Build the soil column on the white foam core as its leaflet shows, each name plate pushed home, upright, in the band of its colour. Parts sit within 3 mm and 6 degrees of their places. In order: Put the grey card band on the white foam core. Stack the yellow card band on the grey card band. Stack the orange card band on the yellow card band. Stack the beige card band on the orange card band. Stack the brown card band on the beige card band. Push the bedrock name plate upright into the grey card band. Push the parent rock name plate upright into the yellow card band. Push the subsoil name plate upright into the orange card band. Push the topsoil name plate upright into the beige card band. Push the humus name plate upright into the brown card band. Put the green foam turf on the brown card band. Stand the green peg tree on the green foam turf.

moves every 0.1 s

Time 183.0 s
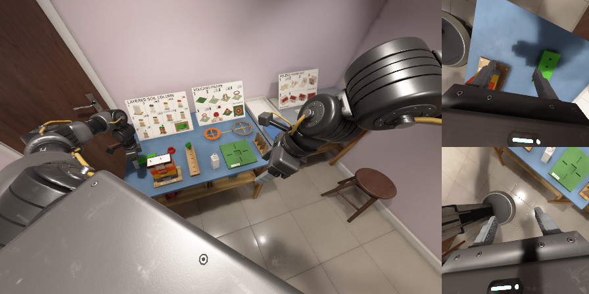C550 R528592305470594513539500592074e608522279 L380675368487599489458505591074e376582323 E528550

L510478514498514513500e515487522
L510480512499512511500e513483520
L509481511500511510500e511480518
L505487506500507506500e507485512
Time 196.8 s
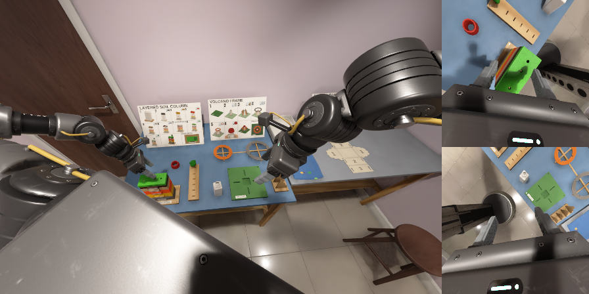C550 R528593305470594513539500592074e608522279 L420651338535594504549485414065e359545305 E528550

L510500511494481499500
L510502511494481499497
L510503511493481499500
L509504511493481499497
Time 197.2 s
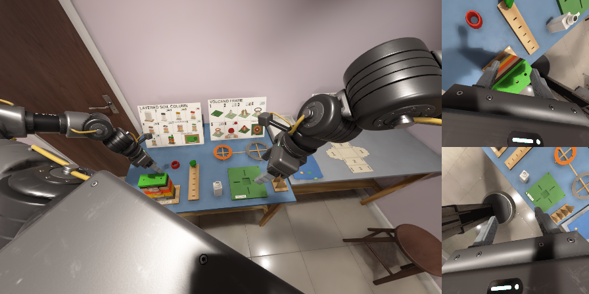C550 R528592305470594513539500592074e608522279 L424652343535594504567478429062e360549309 E528550

L510505511493481499500
L509505511493481499500
L510505511493482499500
L510506511494481499500
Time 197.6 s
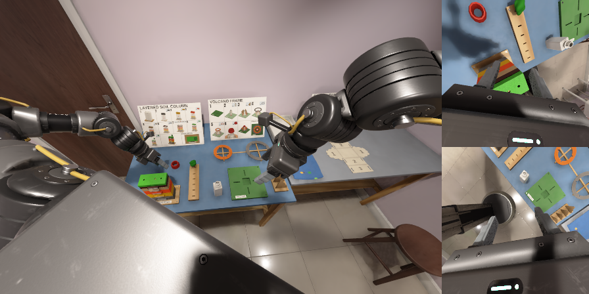C550 R528592305470594513539500592074e608522279 L428654348536593504584470456059e363554313 E528550

L510506511494481499500
L509506512493481499500
L509505512493481499500
L510506511493481499500
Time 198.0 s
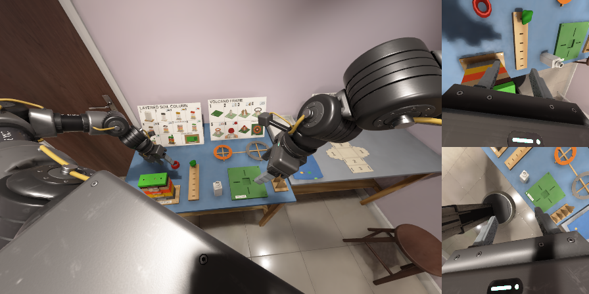C550 R528592305470594513539500592074e608522279 L432657353536593505592465484059e365559316 E528550

L509506511494481500500
L510506511494481500500
L509506511493481499500
L510508511493481499500
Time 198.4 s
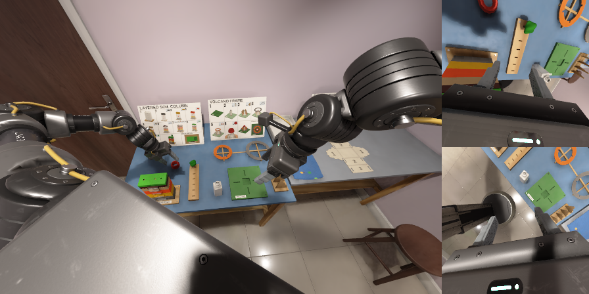C550 R528592305470594513539500592074e608522279 L436659357535593505593464509059e368564320 E528550

L509509511493481499500e510509511
L509511511494482499500
L510512512494481499500
L510514511493481499500
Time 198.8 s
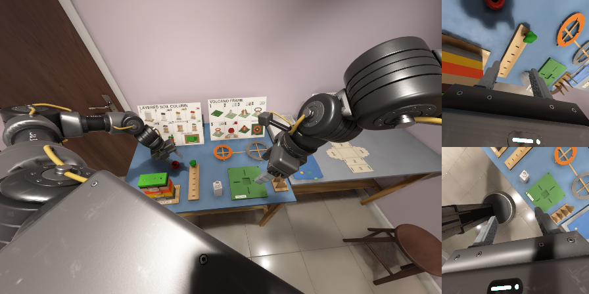C550 R528592305470594513539500592074e608522279 L440664362535593506585466541059e373568324 E528550

L510514510493481499500
L509514511494481499500
L509514511494481499500
L509515511493481499500
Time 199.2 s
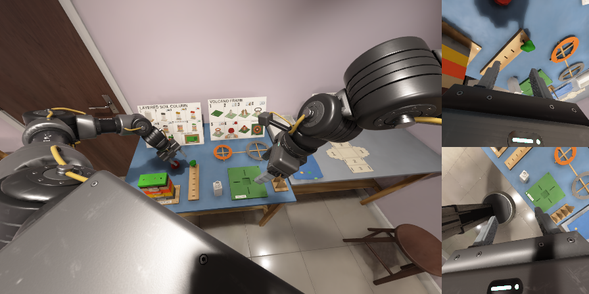C550 R528592305470594513539500592074e608522279 L444670367535593506569470565059e377574328 E528550

L509515511493481500500
L509515511493481500500
L510515511494481499500
L510515511494481499500
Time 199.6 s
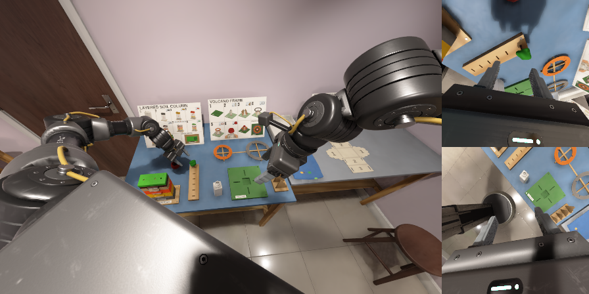C550 R528592305470594513539500592074e608522279 L448676371534594506549476584059e383580331 E528550

L509515511494481499500
L509515511493481499500
L509515511493482499500
L508513510494484500500
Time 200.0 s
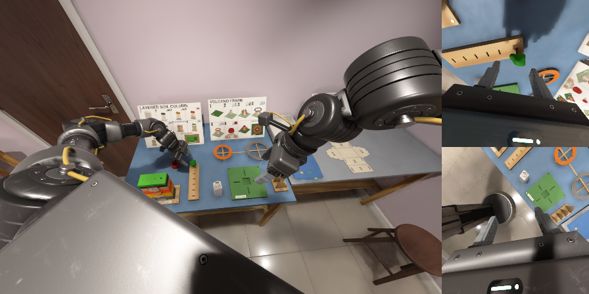C550 R528592305470594513539500592074e608522279 L451683376534594506524485596059e389586333 E528550

L507510507496487500500
L504505504498493500500
L501502501
hold
L500500500500500500500
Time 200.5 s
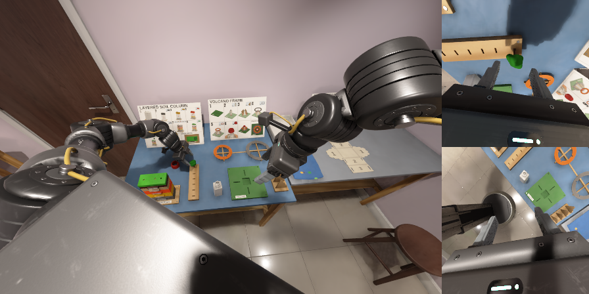C550 R528592305470594513539500592074e608522279 L453685378533594506516488598059e392589334 E528550

L500500500
L502504500
L504511499
L506518498
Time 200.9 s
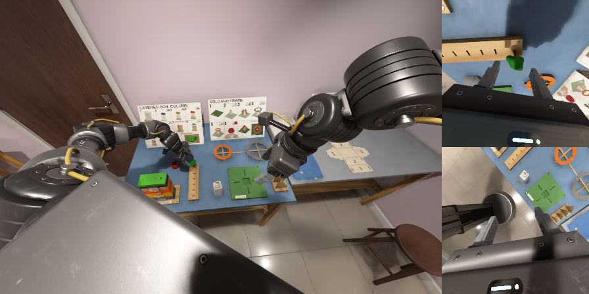C550 R528592305470594513539500592074e608522279 L454688377533594506516488598059e394590334 E528550

L507521499
L507521501
L507519501
L505514501
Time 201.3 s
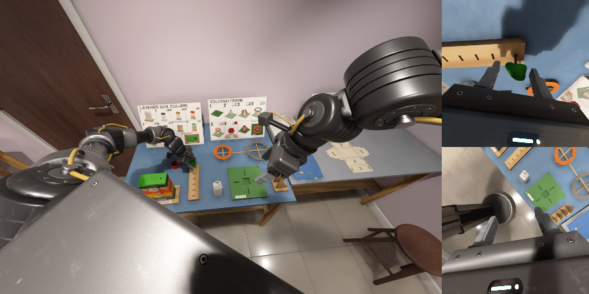C550 R528592305470594513539500592074e608522279 L456696377533594506516488598059e399595335 E528550

hold
L501501500
hold
hold
L501500500501499500497
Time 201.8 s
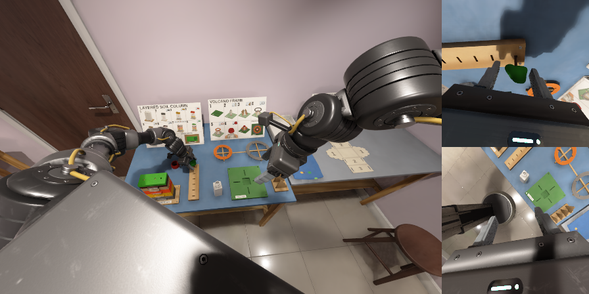C550 R528592305470594513539500592074e608522279 L457697378533594506516488598059e400597335 E528550

L501500500501499500496
L500500500500500500500
L500499500500501500497
hold
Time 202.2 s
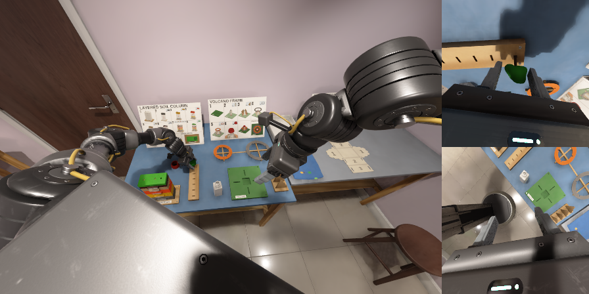C550 R528592305470594513539500592074e608522279 L457697378533594507515487598052e400597335 E528550

L500500499500500500497
hold
L500500500500500500497
hold
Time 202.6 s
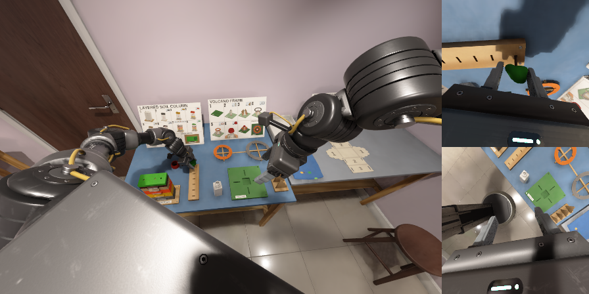C550 R528592305470594513539500592074e608522279 L457697378533594507515487598046e400597335 E528550

L500500500500500500497
hold
L500500499500500500497
hold
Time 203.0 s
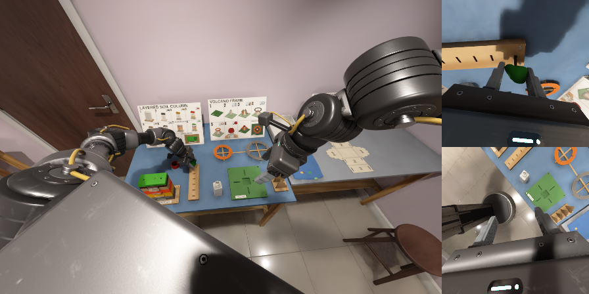C550 R528592305470594513539500592074e608522279 L457697378533594507515487598042e400597335 E528550

L500499500500500500497
hold
hold
L500496500500500500497
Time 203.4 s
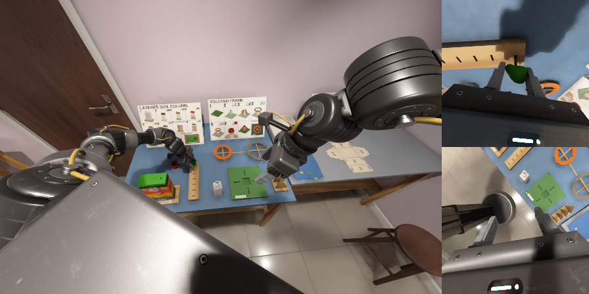C550 R528592305470594513539500592074e608522279 L457697378534594507515487598040e400597335 E528550

L500490500
L500481500
L500473499
L497464496500500500497e483477501
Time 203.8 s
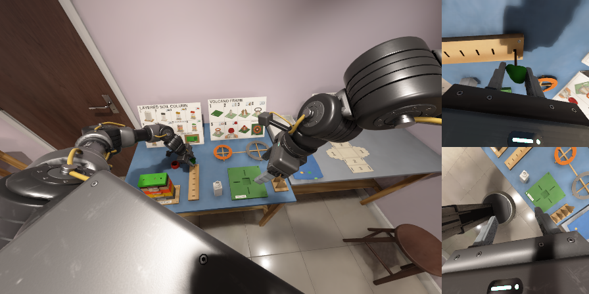C550 R528592305470594513539500592074e608522279 L457690378533594507515487598038e396593335 E528550

L494458490499500500500
L491452485
L489450481
L487450479499500500497
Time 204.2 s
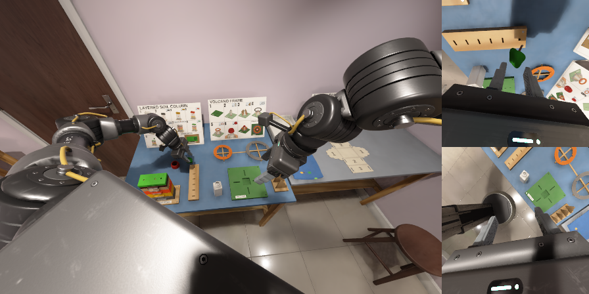C550 R528593305470594513539500592074e608522279 L454671372533594507515488598035e386581333 E528550

L485451475
L484457473499500500497
L489474481
L496491493499501500497
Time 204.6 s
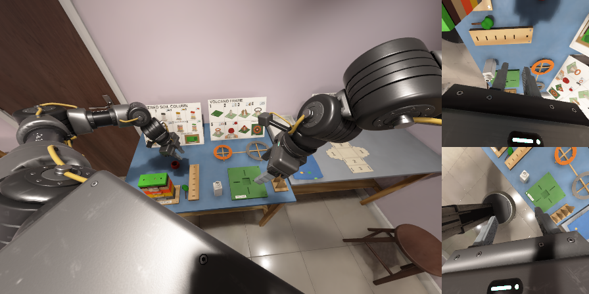C550 R528592305470594513539500592074e608522279 L448655363533594507515488598029e376570328 E528550

L500500499
L501501501499500500497
hold
L500500499500500500497
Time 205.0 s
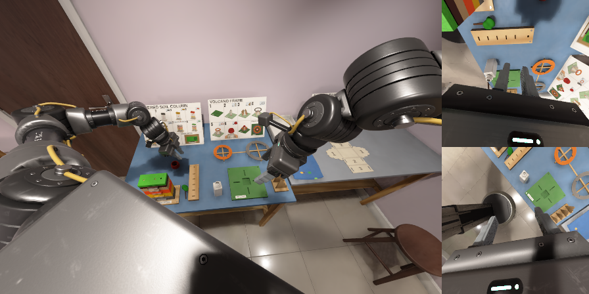C550 R528593305470594513539500592074e608522278 L448655363533594506515489598023e376570327 E528550

hold
L500499499500500500497
hold
L500500501500500500497
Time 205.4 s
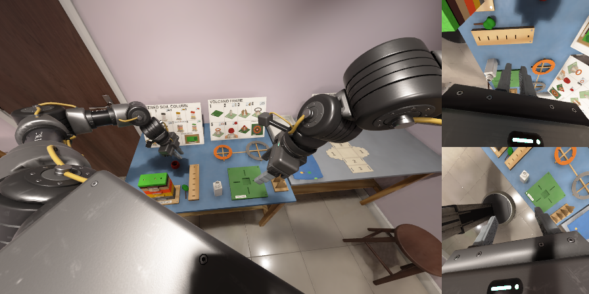C550 R528592305470594513539500592074e608522279 L448655363533594506515489598017e376570328 E528550

hold
L500500500500500500497
hold
L500500499500500500497
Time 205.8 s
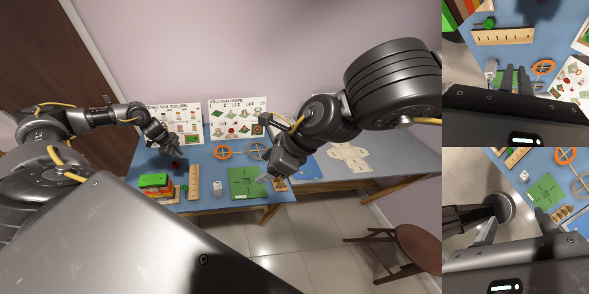C550 R528592305470594513539500592074e608522279 L448655363533594506515489598011e376570327 E528550

hold
L500500500500500500540
L501500500500500500540
L500499500500500500540
